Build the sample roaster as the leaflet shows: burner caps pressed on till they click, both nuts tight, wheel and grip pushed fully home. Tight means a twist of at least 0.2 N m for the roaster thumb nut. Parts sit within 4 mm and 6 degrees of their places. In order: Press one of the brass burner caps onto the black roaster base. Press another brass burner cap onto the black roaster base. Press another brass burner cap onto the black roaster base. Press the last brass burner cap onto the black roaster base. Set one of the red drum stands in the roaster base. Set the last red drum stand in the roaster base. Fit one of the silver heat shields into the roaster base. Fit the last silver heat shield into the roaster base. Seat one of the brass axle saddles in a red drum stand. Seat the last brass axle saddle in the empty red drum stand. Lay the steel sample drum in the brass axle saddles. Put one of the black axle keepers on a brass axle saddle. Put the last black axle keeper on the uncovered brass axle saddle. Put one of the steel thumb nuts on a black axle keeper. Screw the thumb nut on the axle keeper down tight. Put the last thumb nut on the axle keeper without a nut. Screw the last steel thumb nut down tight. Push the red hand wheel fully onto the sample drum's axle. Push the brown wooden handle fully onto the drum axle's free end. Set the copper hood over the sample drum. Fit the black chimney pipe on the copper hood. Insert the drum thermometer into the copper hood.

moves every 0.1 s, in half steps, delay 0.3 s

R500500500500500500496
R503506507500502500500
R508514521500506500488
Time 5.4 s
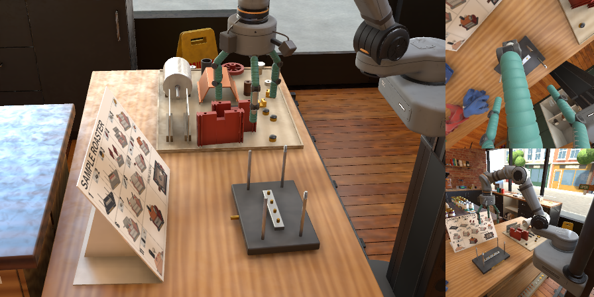C533 R517641515499600500490500600128e569559544

R513526542500514500500
R520540566500520500484
R524550579500524500500
R526552583500524500484
R526552583499524498500
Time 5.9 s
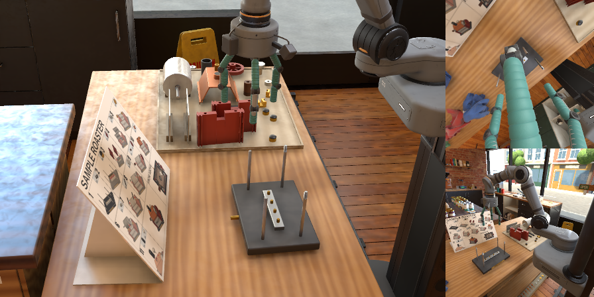C533 R520647524499600500500500600111e571556549

R527554580499526498484
R526554583500526500500
R526554585502524499484
R528552584502524499500
R527552580500524500484
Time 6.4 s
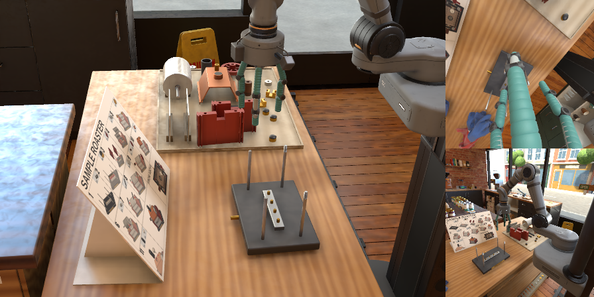C533 R527662547499600499524501597085e574554560

R526554583500526500500
R526554583502526499484
R526554583502524499500
R527556580500524500485
R527556580500524500500
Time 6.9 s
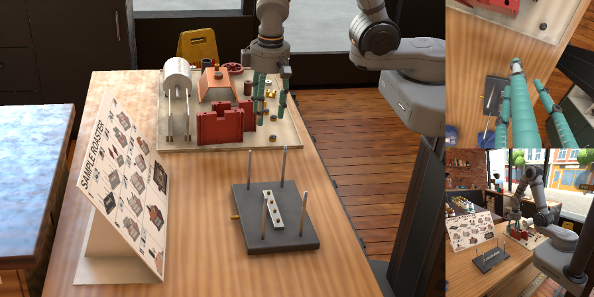C533 R535678570500600500547500589061e568555571

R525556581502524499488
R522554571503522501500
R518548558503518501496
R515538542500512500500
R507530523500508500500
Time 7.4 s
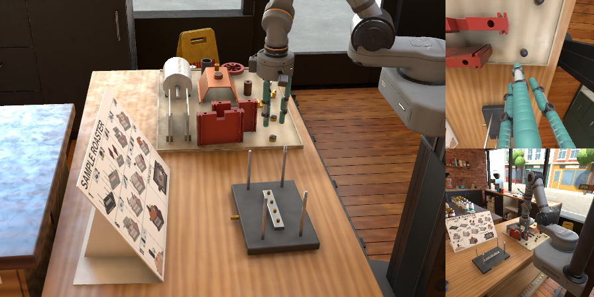C533 R541693592500600500565500576040e557563588

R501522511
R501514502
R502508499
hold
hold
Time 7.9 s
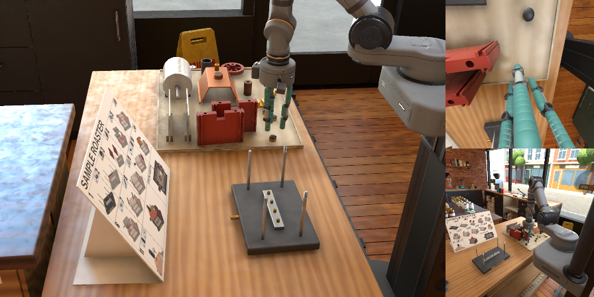C533 R543701598500600500570500571038e552569596

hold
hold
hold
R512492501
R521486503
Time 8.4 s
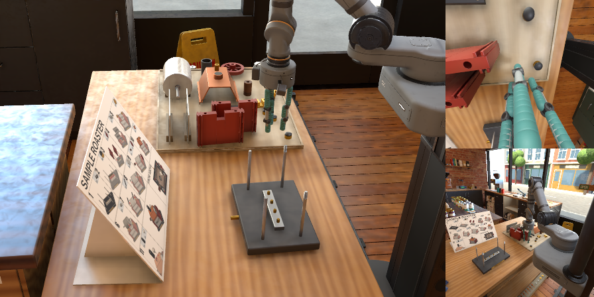C533 R544702598500600500570500571038e551569596

R531484505
R538486506e531484501
R527498505
R515512499500500500500
R504514498
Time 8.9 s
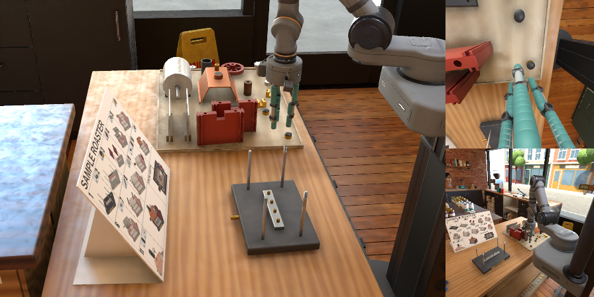C533 R550698600500600500570500571038e556566597

R498510501
Re517508481
R500502500
hold
hold
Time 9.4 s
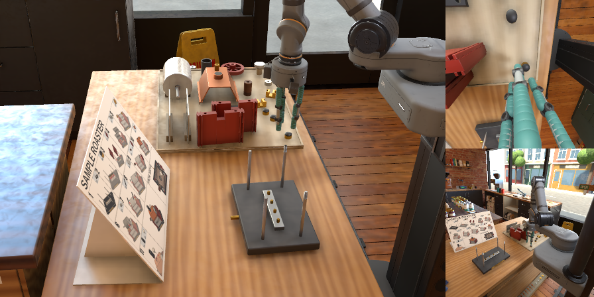C533 R551701600500600500570500571038e557569596

hold
hold
hold
hold
R504494503500506500497
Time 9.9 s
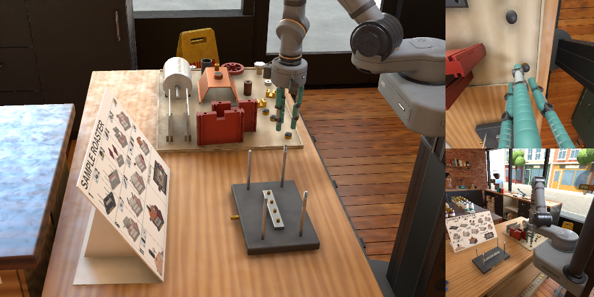C533 R552701600500600500570500571038e558569595

R510486507500512500492
R517484508500518500500
R518488509500522500496
R513500509500518500500
R507512506500510500500
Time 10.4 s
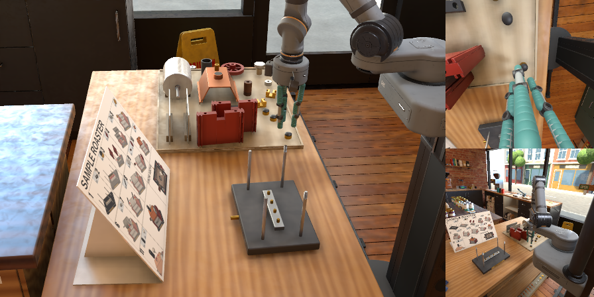C533 R554699601500600500576500565030e561567595

R503516501
R500512500
R500506500
hold
hold
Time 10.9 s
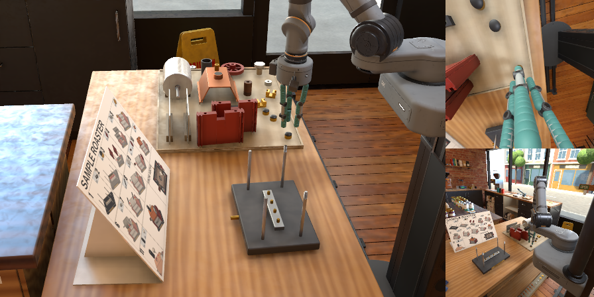C533 R556701602500600500582500558029e561569598

R500506500
R500514500499500498500
R500524500
R501530502
R501530502
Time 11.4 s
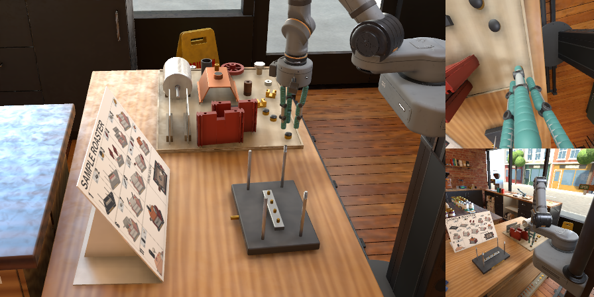C533 R556702602500600500582500558029e560569599

R500526500
R500518500
R500512500
hold
hold
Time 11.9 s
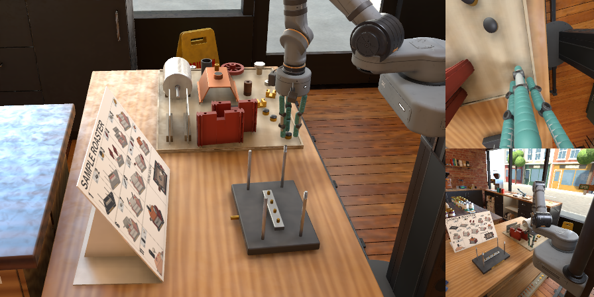C533 R556710602500600500582500558029e555577603

hold
R500500500500500500483
hold
hold
hold
hold
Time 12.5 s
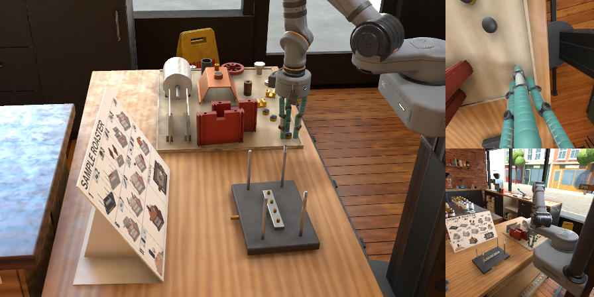C533 R556711602500600500582500558027e555578603

hold
hold
hold
R500490500
R498478496
R497460484e525460459
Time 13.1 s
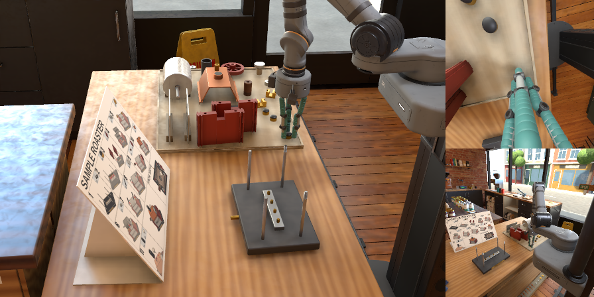C533 R556711602500600500582500558021e555578603

R496442469
R491434443
R485434421e545448388
R484440410e553458378
R485444403500498500500e554470384
